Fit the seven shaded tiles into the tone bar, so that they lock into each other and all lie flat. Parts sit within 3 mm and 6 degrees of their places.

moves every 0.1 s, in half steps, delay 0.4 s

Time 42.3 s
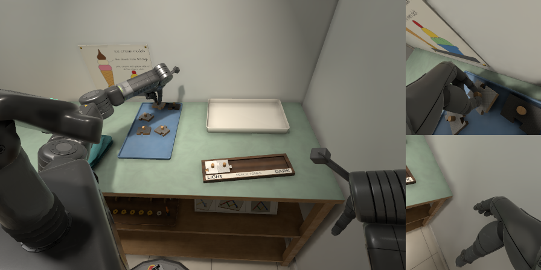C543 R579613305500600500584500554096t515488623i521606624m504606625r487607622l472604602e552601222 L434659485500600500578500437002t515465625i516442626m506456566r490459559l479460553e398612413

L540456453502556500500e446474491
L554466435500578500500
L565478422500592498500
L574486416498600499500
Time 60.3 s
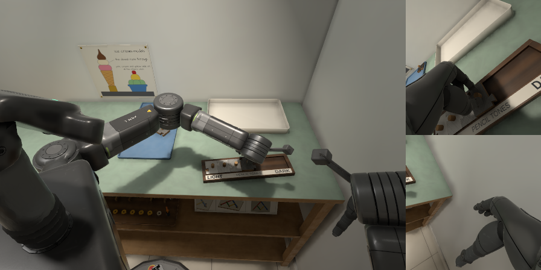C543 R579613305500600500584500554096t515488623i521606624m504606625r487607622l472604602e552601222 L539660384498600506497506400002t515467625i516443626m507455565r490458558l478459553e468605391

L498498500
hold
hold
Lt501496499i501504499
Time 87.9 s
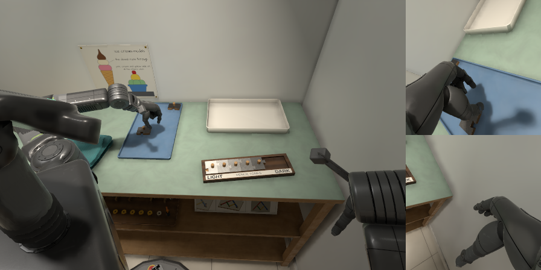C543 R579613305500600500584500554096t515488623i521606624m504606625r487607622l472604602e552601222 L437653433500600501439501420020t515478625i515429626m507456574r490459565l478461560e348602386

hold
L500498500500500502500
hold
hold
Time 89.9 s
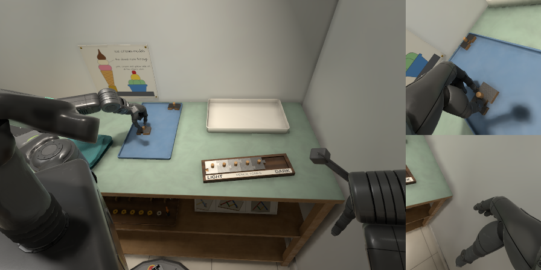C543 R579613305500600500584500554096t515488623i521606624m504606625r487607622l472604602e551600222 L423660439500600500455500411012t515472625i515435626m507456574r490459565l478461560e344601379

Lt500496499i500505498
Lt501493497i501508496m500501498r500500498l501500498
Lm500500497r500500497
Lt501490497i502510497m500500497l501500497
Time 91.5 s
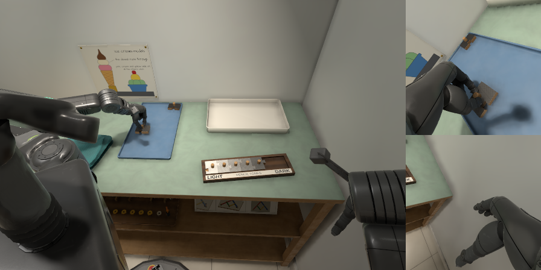C543 R579613305500600500584500554096t515488623i521606624m504606625r487607622l472604602e551600222 L423659439500600500455500411002t515467625i517443626m506456567r490459560l479460554e344601379

L501486498
L505474497500502500500e500508498
L522460490500506500500
L547452480500514500500
L584454467500524500500
L613466455500534502500
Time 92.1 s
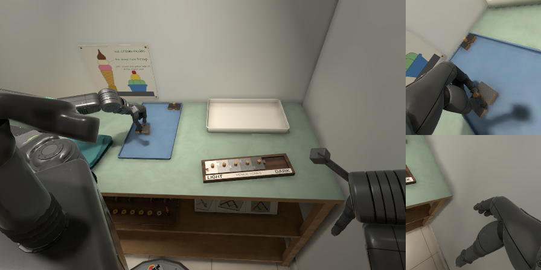C543 R579613305500600500584500554096t515488623i521606624m504606625r487607622l472604602e551600222 L423659439500600500455500411002t515466625i517443626m507456567r490458560l479460554e344601379

L635476448500542502500
L645482443500544502500
L648488440500544502500
L646488441500544502500
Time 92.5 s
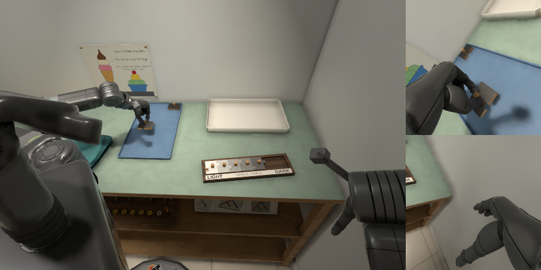C543 R579612305500600500584500554096t515488623i521606624m504606625r487607622l472604602e552601222 L431651436500600500448500415002t515466625i517443626m507456567r490458560l479460554e346601383

L646490441500546502500t502492498i500507498l500500501
L646490441500546500500e627488561
L646494441502546500500e632486549
L644494441502544500500e637486538
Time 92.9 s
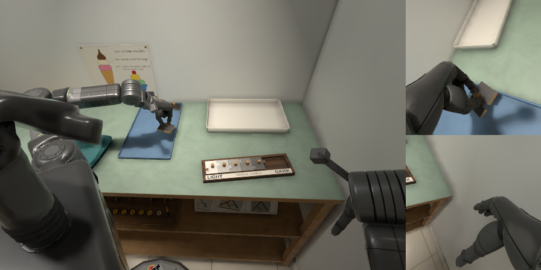C543 R579613305500600500584500554096t515488623i521606624m504606625r487607622l472604602e552601222 L458648426498600501426499433002t515466625i517443626m507456567r490458560l479460554e362600399

L644500439502544500500e643492526
L644500441502544500500
L644500441502544500500i501509498l501500499
L644504441502544500500t501491497i502510497
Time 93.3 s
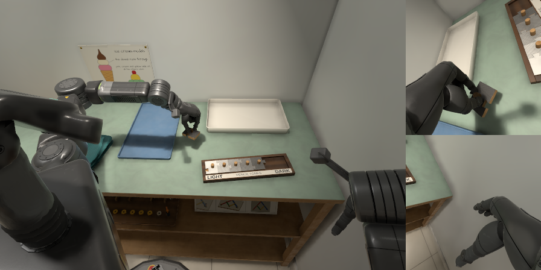C543 R579613305500600500584500554096t515488623i521606624m504606625r487607622l472604602e552600222 L487646415498600502409498459002t516466625i516442627m507456567r490458560l478460555e387598411

L644506441502544500500m500500499r500500499
L640508442502544500500t500491497l500499499e643508462
L633510446501542498500m500500498r500500499e636510451
L624512450501540498500
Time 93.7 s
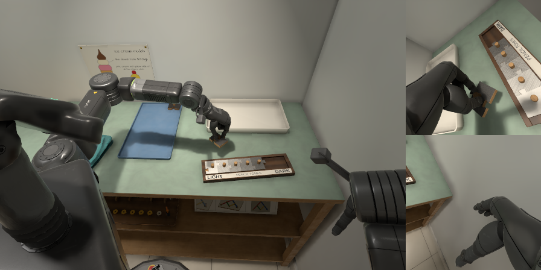C543 R579613305500600500584500554096t515488623i521606624m504606625r487607622l472604602e552601222 L515647404497600503401497488002t516466625i516442627m507456567r490458560l478460555e415597415

L601518460501532498500
L579522468501524498500
L551524481501516498500
L528526489502510500500
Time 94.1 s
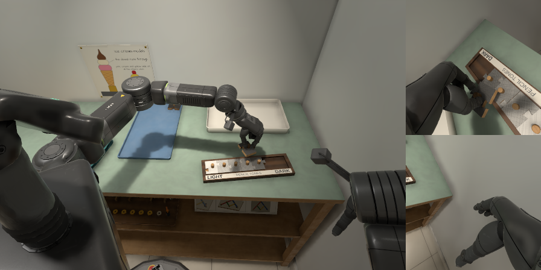C543 R579613305500600500584500554096t515488623i521606624m504606625r487607622l472604602e552600222 L543649393498600505402497517002t516466625i516443627m507456566r490458559l479459554e444598408

L512520497
L502516500t500493498i501508497
L499510502500500498500m500500501l500501500
Li500507498m500500502r500500501l500501501
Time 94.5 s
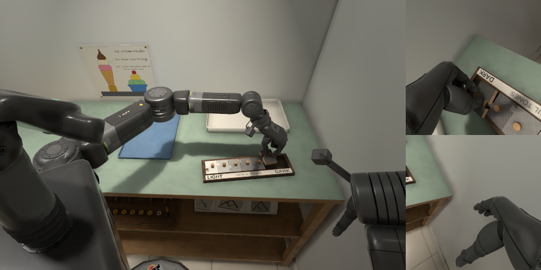C543 R579613305500600500584500554096t515488623i521606624m504606625r487607622l472604602e552600222 L560653385499600506406497535002t516466625i516443627m507456565r490458559l478459554e461603397

L496500501
hold
hold
L498498500
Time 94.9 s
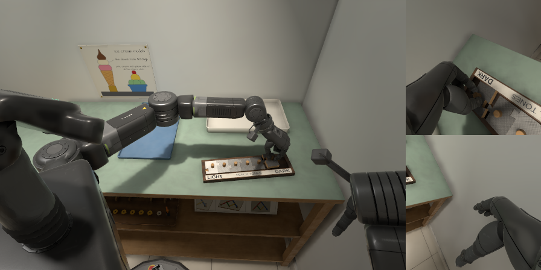C543 R579613305500600500584500554096t515488623i521606624m504606625r487607622l472604602e552600222 L562657385499600506407497537002t516466625i516443626m507456566r490458559l478459554e463605396

hold
hold
hold
hold
hold
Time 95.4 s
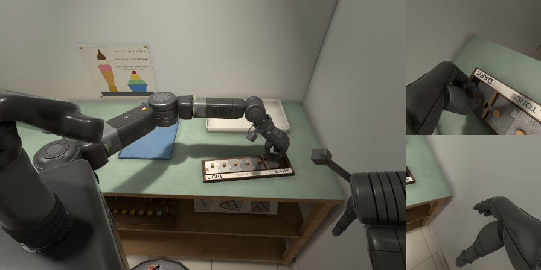C543 R579613305500600500584500554096t515488623i521606624m504606625r487607622l472604602e552600222 L562657385499600506407497537002t516466625i516443627m507456567r490458560l478460554e463606396

L494496501
hold
hold
L496498501
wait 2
L496498499500508498500
L496498499499514496500
L494500501499516494500
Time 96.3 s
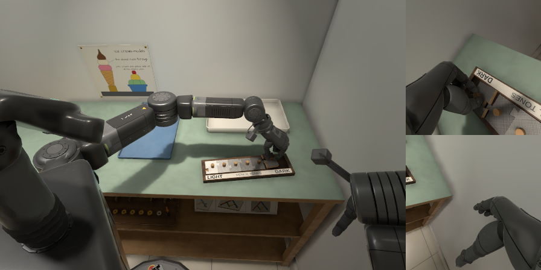C543 R579613305500600500584500554096t515488623i521606624m504606625r487607622l472604602e552600222 L562657386499600506407497537002t516466625i516443627m507456567r490458560l478460554e463605396

L496500501499514496500
L496502501500510498500
hold
Lt499493498i501508497
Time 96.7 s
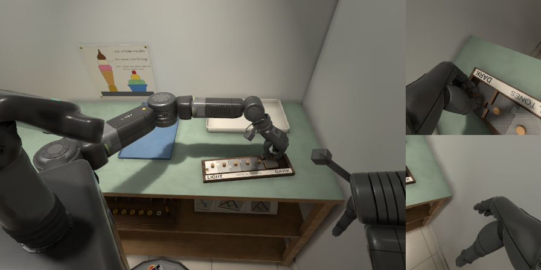C543 R579613305500600500584500554096t515488623i521606624m504606625r487607622l472604602e552600222 L561657385501600506409499542002t516466625i516443627m507456567r490458560l478460554e462606396

hold
hold
hold
L498498499500494502500
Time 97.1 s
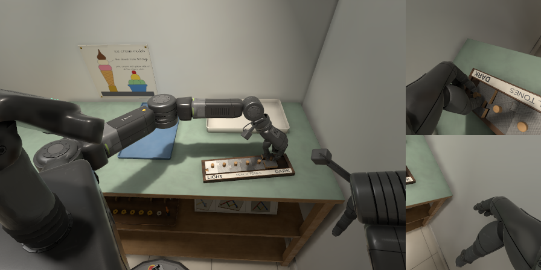C543 R579613305500600500584500554096t515488623i521606624m504606625r487607622l472604602e552600222 L561658386503600505412500547002t516466625i516443627m507456567r490458560l478460554e462608396

L498498499500490502500
L500498498500492502500
L498500500
L498502500
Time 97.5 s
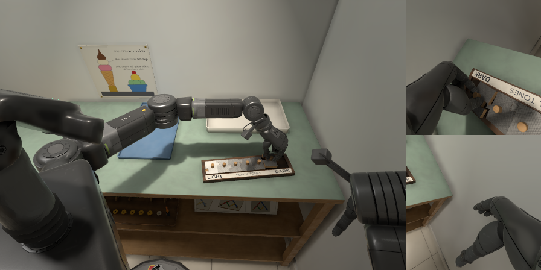C543 R579613305500600500584500554096t515488623i521606624m504606625r487607622l472604602e552600222 L561658386503600505412500547002t514466625i516443626m507456567r490458560l478460554e462608396

L496506501
L496504501
L496502501
L496500501
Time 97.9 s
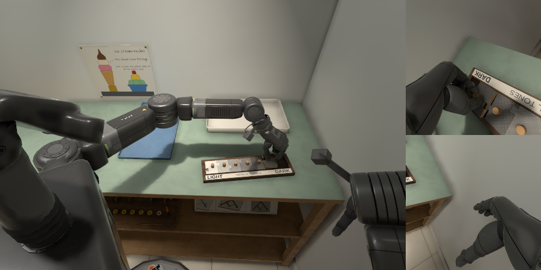C543 R579613305500600500584500554096t515488623i521606624m504606625r487607622l472604602e552600222 L561658385501600505410499543002t514466625i516443626m507456567r490458560l478460554e462607396

L498502500t501493498i501508498
L498502499
L499502496
L498502499496500501500
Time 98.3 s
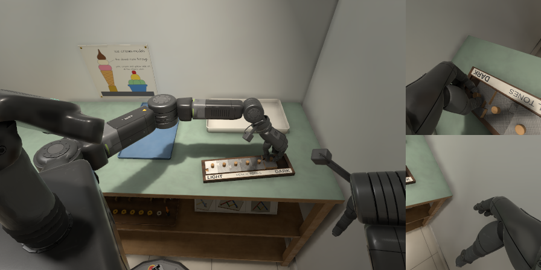C543 R579613305500600500584500554096t515488623i521606624m504606625r487607622l472604602e552600222 L561659386501600505410499543002t514466625i516443626m507456567r490458560l478460554e462608396

L498504500494500500500
L497506505491500498500
L497506505491500498500
L497504505
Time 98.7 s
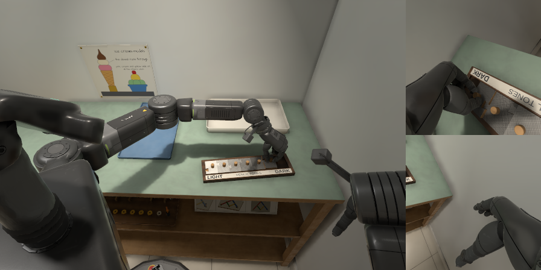C543 R579613305500600500584500554096t515488623i521606624m504606625r487607622l472604602e552600222 L561660385501600505410499543002t515466625i516443626m507456567r490458560l478460554e462608396

hold
hold
Lt501495499i501506498
Lt500498500i500502500
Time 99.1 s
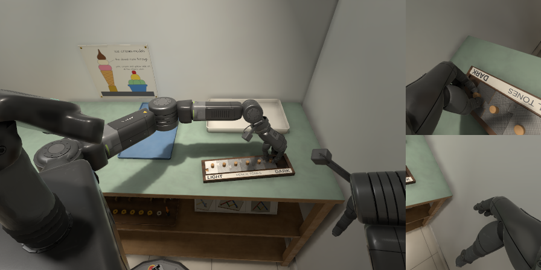C543 R579613305500600500584500554096t515488623i521606624m504606625r487607622l472604602e552600222 L561662386502600500410502543002t515466625i516443626m507456567r490458560l478460554e462610396

L498496499t500501500i500499500
Lt500501500i500499500
Lt500502500i500498500
L498498500t500502500i500497500
Lt500505499i499493499m500500501r500500501l500500501
Lt500509499i499489499m500500502r500500502l500501502
Lt500509499i499489499m500499503l501501503
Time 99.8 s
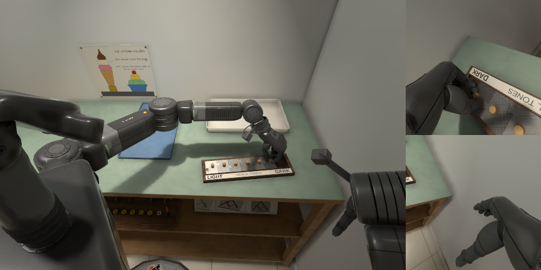C543 R579613305500600500584500554096t515488623i521606624m504606625r487607622l472604602e552601222 L561662386502600500410502543004t515468625i516442627m507456567r490458560l478460554e462611396

Lt500505500i500494500m499500502r500500502l501501503
Lt500501500i500498500m499500502r500500502
Lm500500502l500500502
Lm500500502r500500502
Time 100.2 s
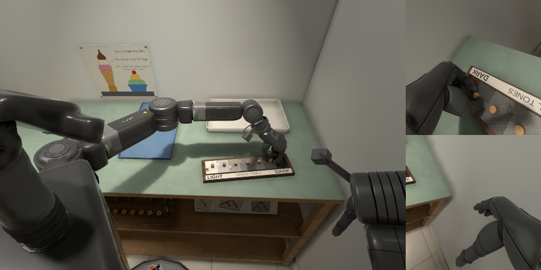C543 R579613305500600500584500554096t515488623i521606624m504606625r487607622l472604602e552600222 L561662386502600500410502543013t515473624i515435626m507456569r490458561l478460555e462611396

L498496499m500500502
L498492499r500501501
L498474500m500500501r500501501e502482501
L496454501498498500500m500501501e501472504
L491430506500496500500e494460510
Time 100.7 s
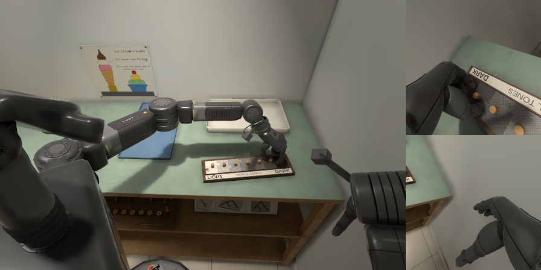C543 R579613305500600500584500554096t515488623i521606624m504606625r487607622l472604602e552600222 L561662386502600500410502543020t515478624i515429626m506456572r490459564l479461559e463611395

L483418513500490500500m500500501
L462428536500472500500
L438450559498454500500
L414472583500436500500
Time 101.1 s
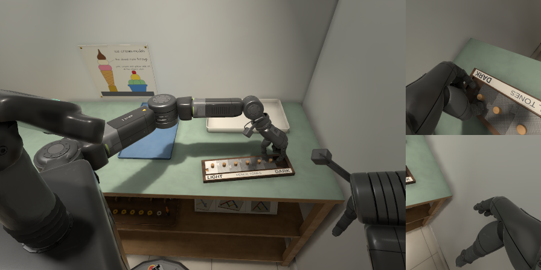C543 R579613305500600500584500554096t515488623i521606624m504606625r487607622l472604602e552601222 L561656386501600499409502542020t515477624i515429626m506456574r490460565l479461559e462608396

L398480596500424500500e390466554
L390486604500416500500e387468545
L388486604498414500500e395472533
L390488604498414500500e409484523
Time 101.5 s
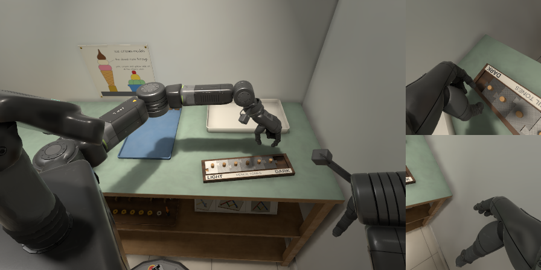C543 R579613305500600500584500554096t515488623i521606624m504606625r487607622l472604602e552601222 L553645394501600500402501522020t515477624i515429626m506456574r490460565l479461559e454600403

L390490604498414500500e415486515
L388494606499414502500
L388492606499414502500
L388498604499414502500
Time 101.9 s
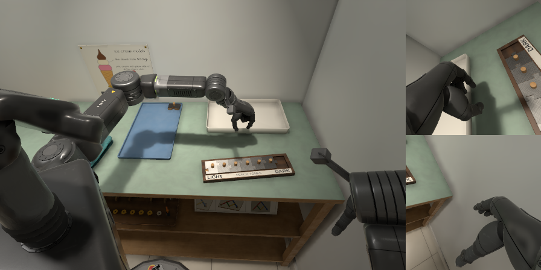C543 R579613305500600500584500554096t515488623i521606624m504606625r487607622l472604602e552600222 L532642414502600500405502468020t515477624i515429626m506456574r490460565l479461559e432594412

L390500606500414502500
L390502606500414502500e467498500
L390504606500414502500e477500500
L390504606498414500500e485502500
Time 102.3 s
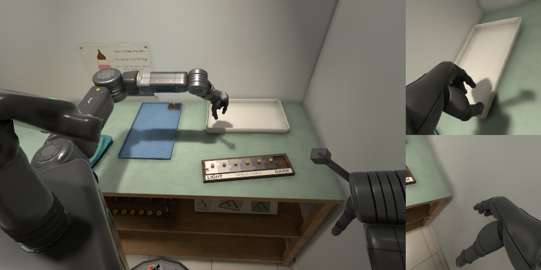C543 R579613305500600500584500554096t515488623i521606624m504606625r487607622l472604602e551600222 L511641435501600500438501421020t515477624i515429626m506456574r490460565l479461559e416593414

L390510604498414500500e498504500
L390518604499416502500e508506500
L395526600500418502500e523508500
L402538593500424502500
